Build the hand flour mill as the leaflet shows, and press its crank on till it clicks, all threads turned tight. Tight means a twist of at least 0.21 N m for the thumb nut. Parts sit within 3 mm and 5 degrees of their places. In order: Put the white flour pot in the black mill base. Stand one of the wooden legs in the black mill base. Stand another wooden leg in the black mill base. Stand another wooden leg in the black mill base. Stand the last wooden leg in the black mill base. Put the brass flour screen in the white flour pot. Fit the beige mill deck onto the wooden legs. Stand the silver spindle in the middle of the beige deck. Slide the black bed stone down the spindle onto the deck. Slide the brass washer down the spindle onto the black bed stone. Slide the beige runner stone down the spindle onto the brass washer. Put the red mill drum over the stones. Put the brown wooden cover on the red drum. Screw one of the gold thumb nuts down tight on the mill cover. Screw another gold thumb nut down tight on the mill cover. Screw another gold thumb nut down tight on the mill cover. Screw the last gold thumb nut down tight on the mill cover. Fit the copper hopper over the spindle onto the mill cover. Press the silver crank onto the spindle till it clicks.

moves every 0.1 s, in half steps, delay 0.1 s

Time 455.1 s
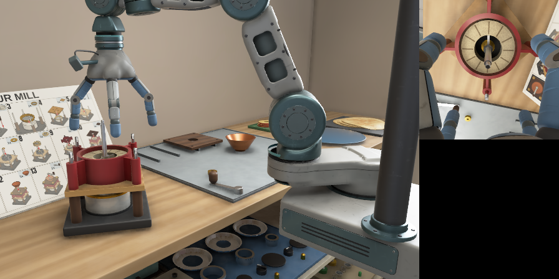C515 R444546465499600500473500596160t500410657i589500658m500589658r411500658e515481452

R548528594500490498500
R546530593500490500500
R546528593500488500500
R546528593500488500500
R541528595500490500500
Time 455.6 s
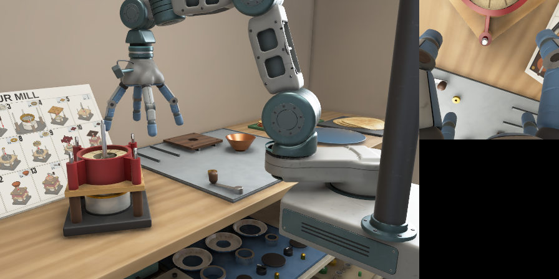C515 R456553490500600500463500593161t500407657i593500657m500593657r407500657e522478462

R539528597500490500500
R537528599502490498500
R535528599502490498500
R531528598500490500500
R529528600500490500500
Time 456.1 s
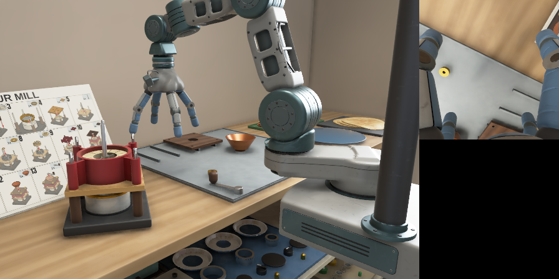C515 R466561516500600500454500589161t500407657i593500657m500593657r407500657e523479475

R527528600502490500500
R525528600502488500500
R525528602500488500500
R523528604500490500500
R521528602502492502500
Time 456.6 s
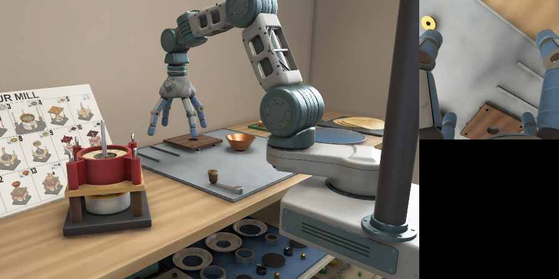C515 R474569543501600499444501583161t500407657i593500657m500593657r407500657e521484493

R519526602502490502500
R517526603502490500500
R517528603500490500500
R515528601500490500500
R517526603502490502500
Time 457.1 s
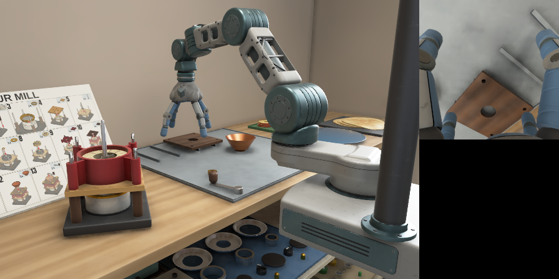C515 R478576571501600499437501578161t500407657i593500657m500593657r407500657e520496515

R515524599502490502500
R512522589502492502500
R507518569502494500500
R505512548502496500500
R502504526
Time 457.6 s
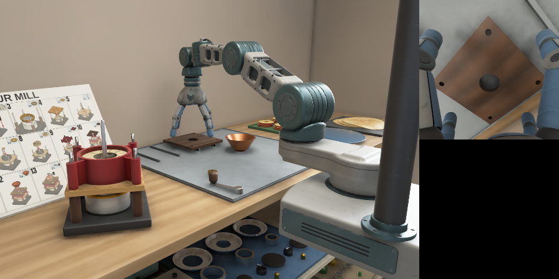C515 R482583595501600499431501572161t500408657i593500657m500593657r407500657e521517535

R501500510
hold
hold
R498522502
R496542502
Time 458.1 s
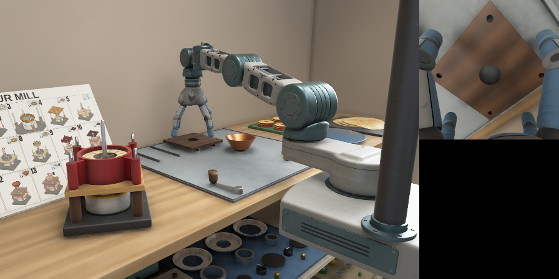C515 R482583598500600500430500572161t500408657i593500657m500593657r407500657e522524538

R496548502
R498540502
R500522500
hold
R498500500
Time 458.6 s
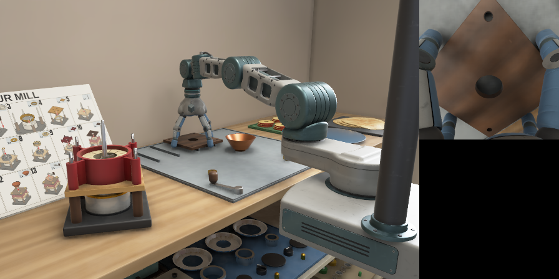C515 R482593599500600500430501572161t500408657i593500657m500593657r407500657e521526538

Rt500505500i495500500m500494500r505500500
hold
Rt500505500i495500500m500495500r505500500
Rt500501500i499500500m500499500r501500500
Rt500506502i492500503m500491503r509500503
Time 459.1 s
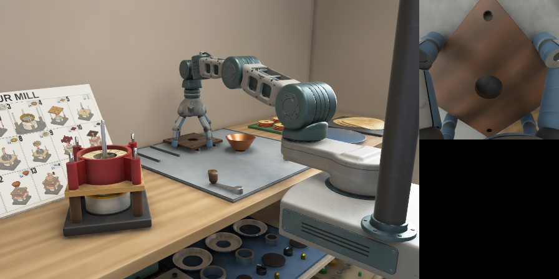C515 R482593599500600500430500572160t500411657i589500657m500589657r410500657e521526538

Rt500511504i484500505m500482505r517500505
Rt500515504i477500505m500476505r523500505
Rm500477505r522500505
Ri479500504
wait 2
R502476500
R500450494
R496428474
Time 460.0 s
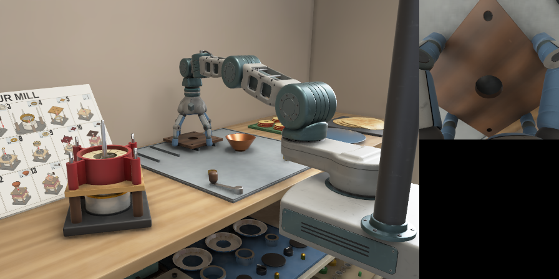C515 R482590599500600500430500572156t500413658i587500658m500588658r412500658e521525538

R488424449500504500500
R479434424500508500500e487408431
R474452408500510500500
R469462400500510500500
R469462400500512498500
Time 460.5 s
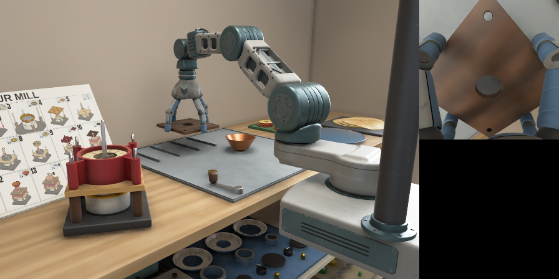C515 R476573578499600501435499576156t500413658i587500658m500588658r412500658e519501520

R471462400498512498500
R469462398498510500500
R469464400498510500500
R469464402498512500500
R469464402498512498500
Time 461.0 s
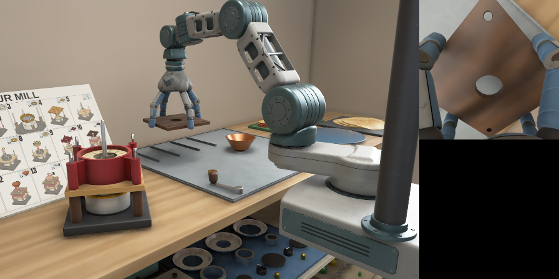C515 R469564554499600500443499582156t500413658i587500658m500588658r412500658e518490503

R469462400500510498500
R469462400500510500500
R469462400498510500500
R469464402498510500500
R469464402500510500500
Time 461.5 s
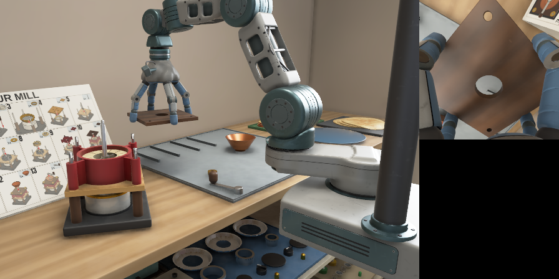C515 R461555527500600500452500588156t500413658i587500658m500588658r412500658e518483485

R469462400500510500500
R469462400498510500500
R469464402498510500500
R471464402500512500500
R469462402500512500500
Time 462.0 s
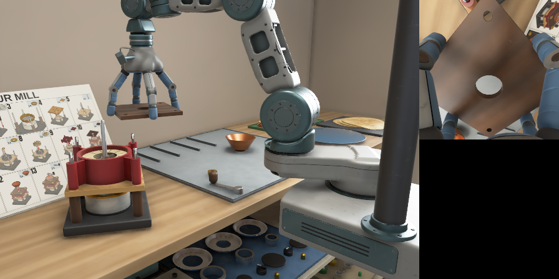C515 R452545500500600500461500592156t500413658i587500658m500588658r412500658e518480471

R469464400500510500500
R469464402498510500500e479508450
R469464402498510500500e474512444
R469462400500510500500e473512450
R469466402500510500500
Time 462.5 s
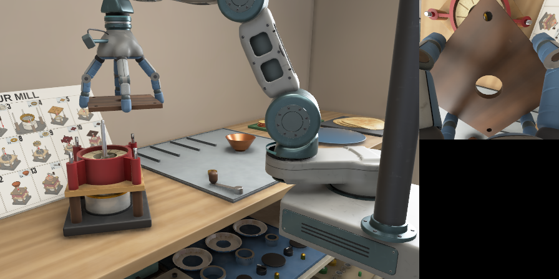C515 R444535473500600500471500596156t500413658i587500658m500588658r412500658e514482457

R472486412500510500500
R475510422500508500500
R485528451
R495534482
R500524500498502500500
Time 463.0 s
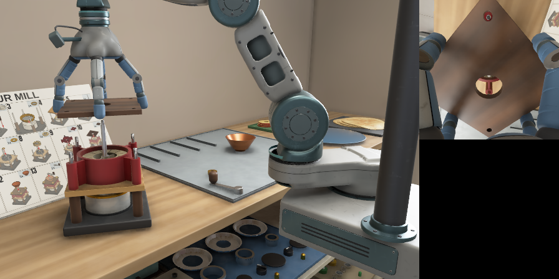C515 R438537454500600500478500598156t500413658i587500658m500588658r412500658e509484448

hold
R500500500
hold
hold
R502516500
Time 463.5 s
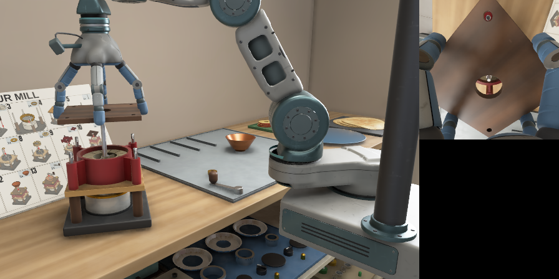C515 R438538454500600500479500598156t500413658i587500658m500588658r412500658e509484447

R502532500
R500546500
R500550502
R500544500
R502532500
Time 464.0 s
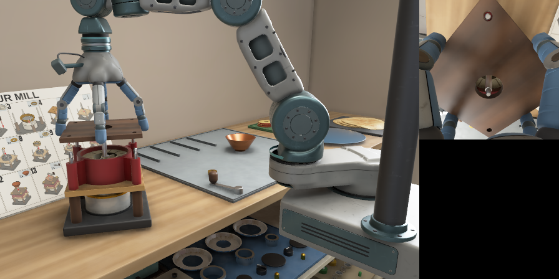C515 R438549454501600500479500598156t500413658i587500658m500588658r412500658e510484447

R502516500
hold
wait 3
R500500500
R500506500
R500510500
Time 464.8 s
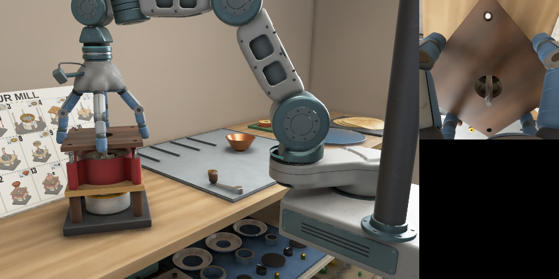C515 R438552454500600500479500598156t500413658i587500658m500588658r412500658e510484447

R500508500
R500508500
R502508500
R502510500
R500508500i480501504m499477505r522501505
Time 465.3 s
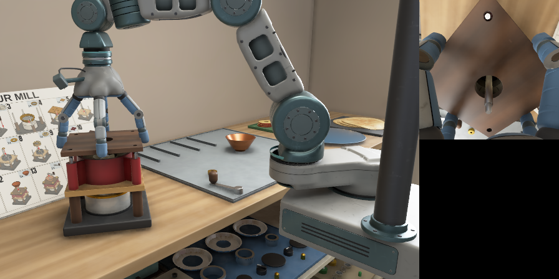C515 R438555454500600500479500598156t500413658i587500658m500588658r412500658e509484447

R500508502
R500508502
R502506500
hold
R500500500
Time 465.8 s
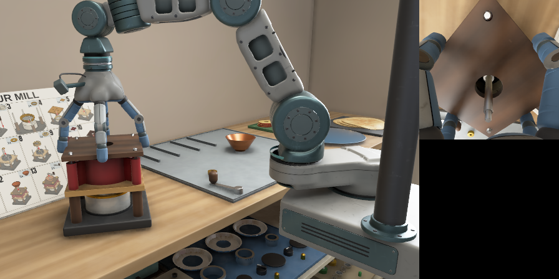C515 R438557454500600500479500598156t500413658i587500658m500588658r412500658e509484447

hold
hold
R500506500
R502512500
hold
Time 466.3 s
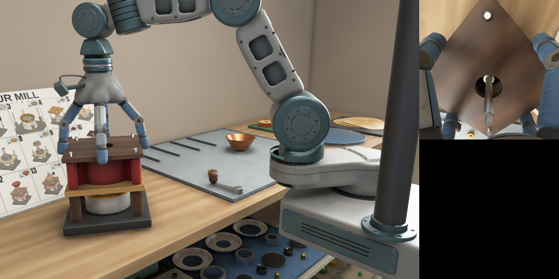C515 R438559454500600500479500598156t500413658i587500658m500588658r412500658e509484447

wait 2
R500500500
Rt500510502i485500503m499483504r517500504
Rt500503501i495500502m500494502r506500502
Rt500499500i501500500m500501500r499500500
R500500500t500497500i503500500m500503500r497500500
Rt500496500i503500500m500504500r497500500
hold
Ri502500500r499500500
Rt500499500m500501500r499500500
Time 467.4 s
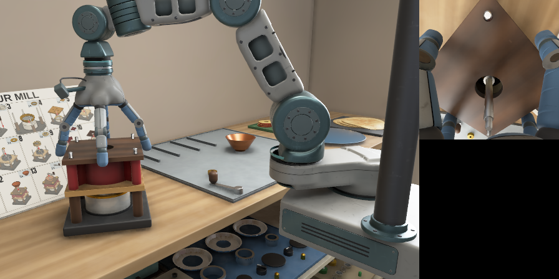C515 R438559454500600500479500598161t500407657i593500658m500593657r407500657e509484446

Ri501500500
Ri501500500r499500500
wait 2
R500478500
R500452500
R500424502
R504406502
R511400511500496500500
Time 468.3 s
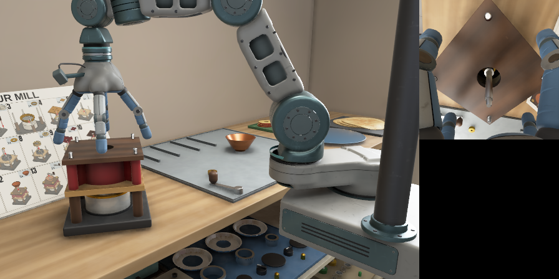C515 R438550454500600500479500598161t500407657i593500658m500593657r406500657e510484447

R524408524500492500500t500506500i494500500m500494500r506500500
R545440545500486500500t500512500i488500500m500488500r512500500
R564474563500478500500t500512500i489500500m500488500r512500500e553476514
R571508569500476500500t500511500i489500500m500489500r511500500
R571532567500476498500t500512500i489500500m500489500r511500500
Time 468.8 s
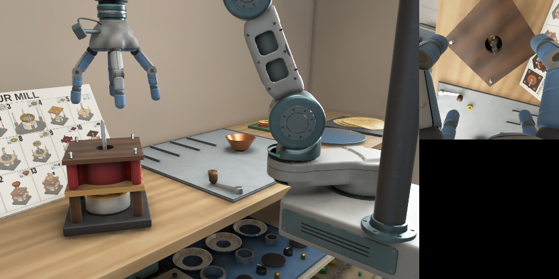C515 R447531463499600500468500595147t500418658i584500658m500583658r416500658e517480451

R569544569500476498500t500512500i489500500m500489500r511500500e554486508
R569546571500478498500t500511500i490500500m500489500r511500500e548490503
R570546565500478500500t500512500i490500500m500489500r511500500e544492505
R569546567500478500500t500512500i490500500m500489500r511500500
R569544569500478498500t500512500i490500500m500489500r511500500
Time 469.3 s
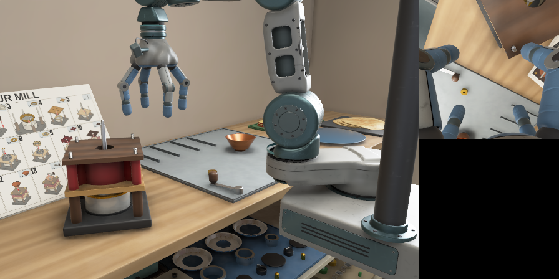C515 R466542481500600500448500586114t500435658i569500658m500568658r432500658e532476453

R567544567502478498500t500512500i489500500m500489500r511500500
R567546567502478500500t500512500i489500500m500489500r511500500
R567546567500476500500t500512500i489500500m500488500r512500500
R566550565500478498500t500512500i488500500m500488500r512500500
R562556561500478498500t500513500i487500500m500488500r512500500
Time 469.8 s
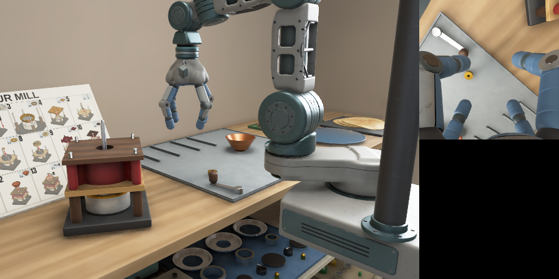C515 R484555499499600500431500573079t500454658i554500658m500552658r448500658e541475457

R556568554502480500500t500513500i487500500m500487500r513500500
R549578548502484500500t500506499i486500499m500487499r513500499
R534584532500490500500t500506499i486500499m500487499r513500499
R519582519500494500500i495500499m500496499r504500499
R509566509t500508498i493500497m500493497r508500497
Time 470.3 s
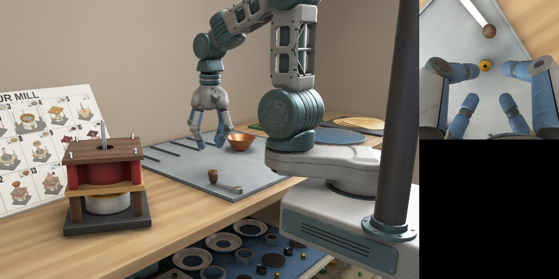C515 R498574513500600499421500561046t500469657i534500658m500534657r466500657e540475465

R504546502t500501500i497500499m500498499r502500499
R500524500502500500500t500503499i491500498m500491498r509500498
Rt500498501i501500501m500501501r499500501
Rt500504499i495500499m500495499r505500499
Rt500499501i501500501m500501501r499500501
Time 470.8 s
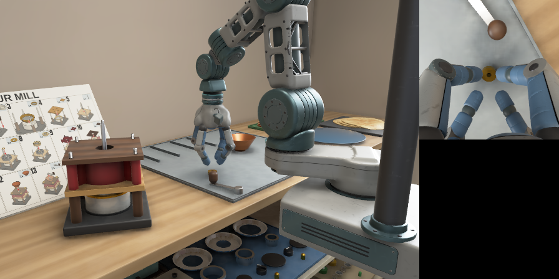C515 R499585514500600500420500560033t500474656i526500656m500526655r474500655e537476471

R500502500t500498501i503500501m500503501r497500501
R500520500i503500502m500503502r497500502
R500540500
R500546500t500499500
R502540500
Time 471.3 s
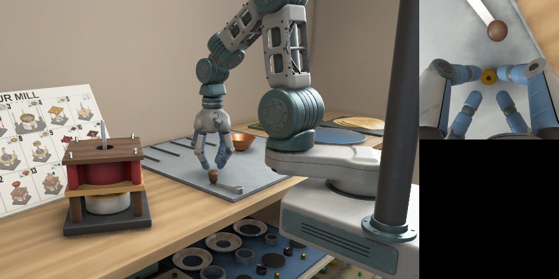C515 R499589514500600500420500560038t500472657i529500657m500529657r471500657e535476473

R502524500
hold
Rt500504500i495500500m500495500r505500500
hold
Rt500504500m500495500
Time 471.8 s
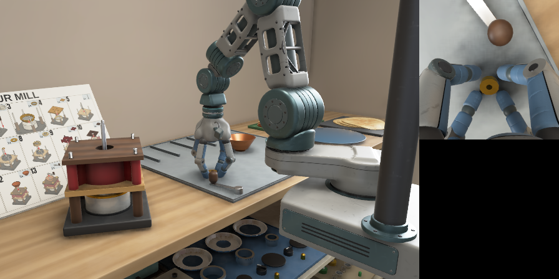C515 R499594514500600500420500560037t500473657i529500658m500528657r471500658e532477476

Rt500504500i494500499m500495500r506500500
Rt500504500i494500499m500495500r505500500
Rt500504500m500495500r505500500
Rt500504500i495500500m500499500r505500500
Rt500499500i496500500r501500500
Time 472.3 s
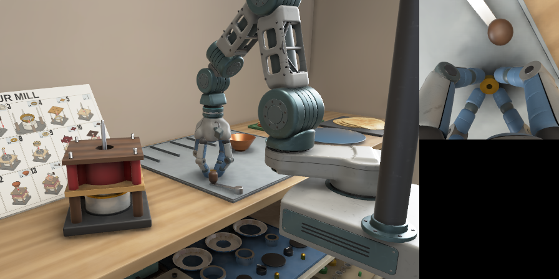C515 R499594514500600500420500560024t500479657i523500657m500522658r478500658e532477476

Rt500502499i497500499m500495498r505500498
Rt500508496i490500495m500486494r512500494
Rt500513494i482500491m500479490r520500490
Rt500514493i480500489m500478488r522500488
hold
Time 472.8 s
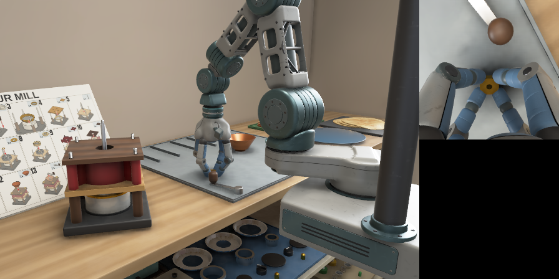C515 R499594515500600501420499560021t500480657i520500657m500520657r480500657e532477476

hold
R500478496
R496452496498496500500
R487424491500482500500
R473412484500464500500
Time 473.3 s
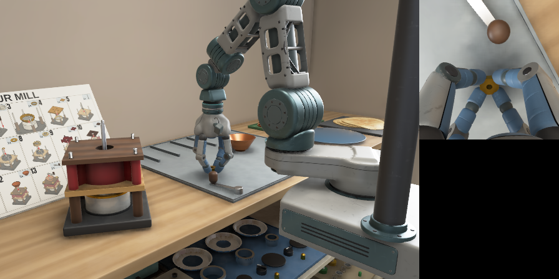C515 R499590514500600500419500559020t500481657i520500657m500520657r481500657e535477473

R454416471500440498500
R437426459500420498500e502498476
R425442453498406500500e489500487
R421452448498400500500
R423458450500398500500
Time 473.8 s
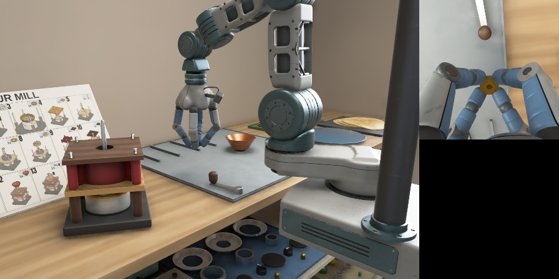C515 R486569505500600500400500504020t500481657i520500657m500520657r481500657e538475465

R423458450500398500500
R421458450500398500500
R421458450498398500500
R421458450498400500500
R423458450500400502500
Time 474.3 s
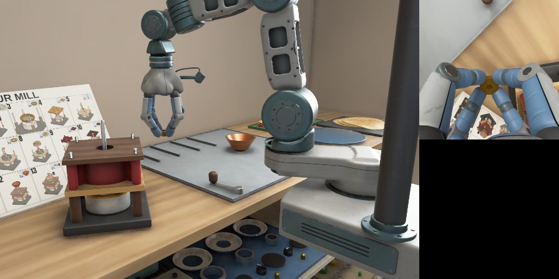C515 R465558492501600500439501421020t500481657i520500657m500520657r481500657e530477467

R423458450500398502500
R423458450498398502500
R423460452498400500500
R421460452500400500500e429532489
R421458450500398502500e423540485
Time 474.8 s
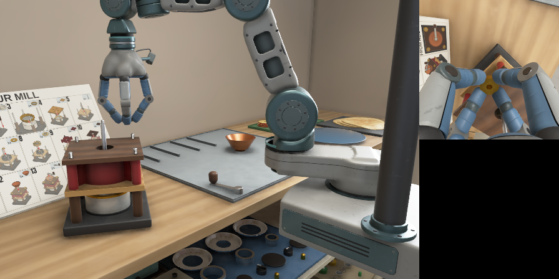C515 R444546478501600500528500404020t500481657i520500657m500520657r481500657e515481468

R421464452500400502500
R422488462500414502500
R424514469500430502500
R443530482500458500500
R468534496500484500500
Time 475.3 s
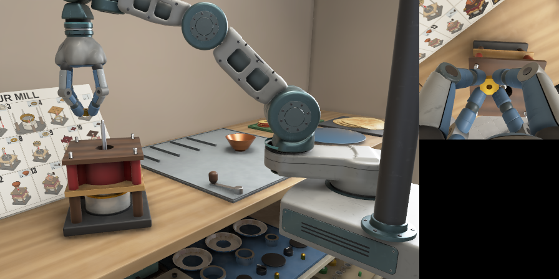C515 R423541467500600500590500456020t500481657i520500657m500520657r481500657e492498463

R486522503
hold
hold
hold
hold
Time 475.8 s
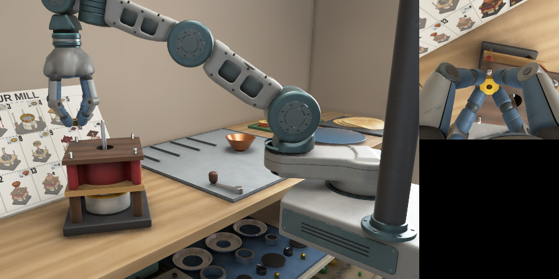C515 R419546466500600500593500463020t500481657i520500657m500520657r481500657e487504462

R500504502
R500508500
R502510500
R500510500
R500510500
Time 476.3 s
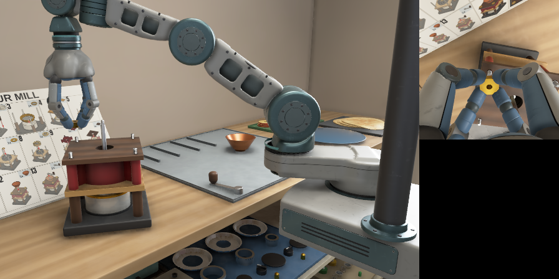C515 R419547466500600500593500463020t500481657i520500657m500520657r481500657e488503463

R500510500
R500510500
R500510500
R500510500
R502508500
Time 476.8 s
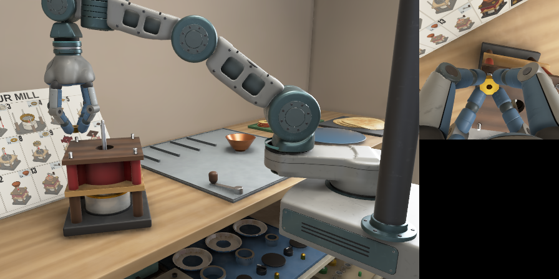C515 R419550466500600500593500463020t500481657i520500657m500520657r481500657e489502463

R500508502
R500510502
R500510500
R502508500e505492492
R502510500
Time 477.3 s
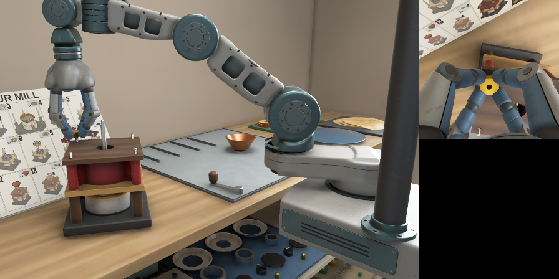C515 R419553466500600500593500463020t500481657i520500657m500520657r481500657e490501464

R500510500
R500508502
R500500500
hold
hold
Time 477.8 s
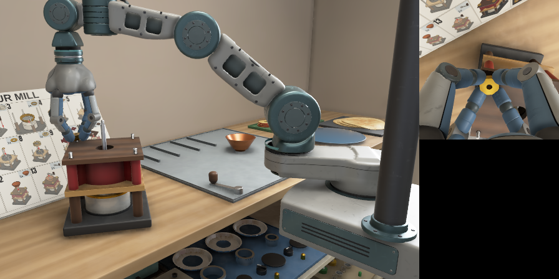C515 R419554466500600500593500463020t500481657i520500657m500520657r481500657e490500463

hold
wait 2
R500500500500508500500
R500500500500550500500t500511495m499480490r519500490
R500500500500594500500
R500500500500616500500
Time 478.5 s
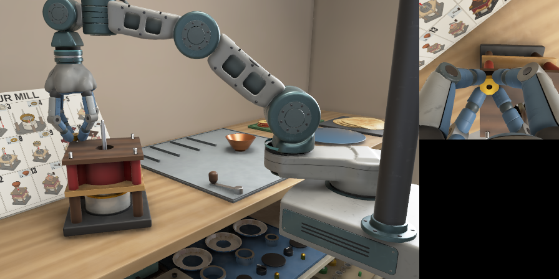C515 R419554466500600500581500441020t500480657i520500657m500520657r481500657e490500462

R500500500500620500500i482500490m499481490r518500491
R500500500502622500500m499481490
R500500500502622500500m499481490
R500500500502620500500m499481490
R500500500502620500500
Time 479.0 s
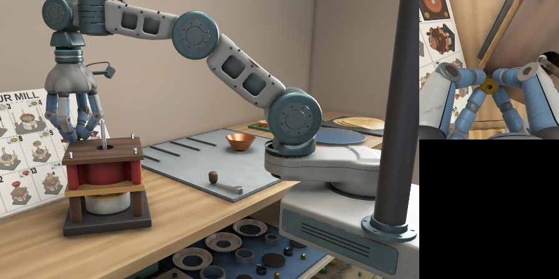C515 R419554466500600499482499402021t500480657i520500657m500520657r481500657e490500458

R500500498500622500500
R500500500500622498500
R500500500500620498500t500510496i483500491m499482491e499508492
R500500500500620498500
R498500498500622500500e497510486
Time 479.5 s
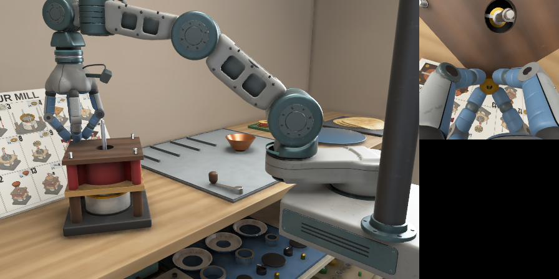C515 R419554466500600500404500473021t500480657i520500657m500520657r481500657e490500456

R498500500500622500500e493514485
R498500498500622500500e493516487
R498500500500620500500e495514492
R498500500500620500500
R498500500500622500500e496510494
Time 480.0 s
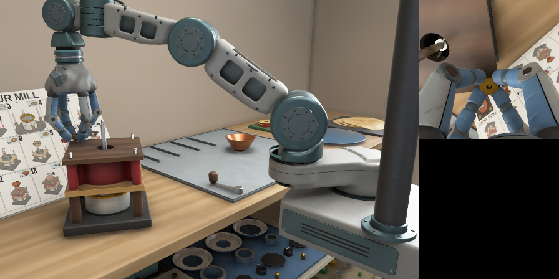C515 R419554466500600500443500582021t500480657i520500657m500520657r480500657e488504453

R498500500500622500500
R498500500500622500500e496512494
R498500500500622500500t500511495m499482491
R498500500500622500500m499482491e498510496
R498500500502622500500m499482491e500510498
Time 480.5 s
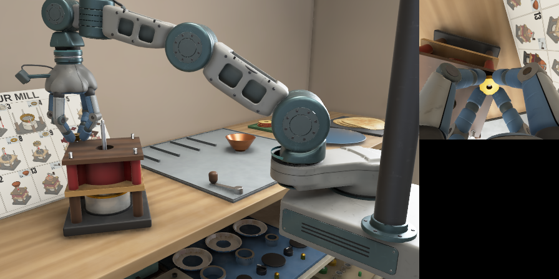C515 R419554466500600500540500592021t500480657i520500657m500520657r480500657e488506452

R500500500502622500500t500508496i487500493m499486493r514500493
R500500500500622502500t500503499i496500498m500495498r505500498
R500500500500606502500t500499500i501500500m500501500r499500500e496510494
R500500500500522500500t500497500i503500500m500503500r497500500
R500500502500430500500t500495500i504500500m500505500r495500500
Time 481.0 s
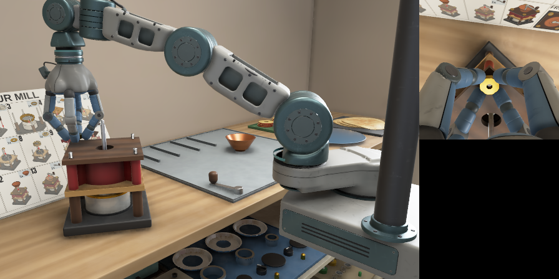C515 R419554466500600500599500517024t500479657i522500657m500521658r479500658e487508451

R500500502500386500500
R500500500500378500500r497500500
R500500500500378500500r498500500
R500500500500380500500t500499500m500501500e502494502
R500500500500380500500i501500500
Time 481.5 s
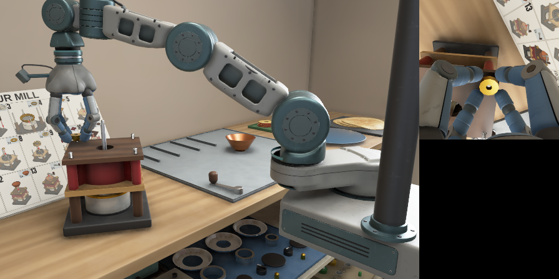C515 R419554466500600500536500593032t500475657i525500657m500526658r474500658e488505452

R500500500500378500500
R502498502500378500500e504492504
R502498502500380500500
R500500498500380500500e502492504
R500500500500378500500
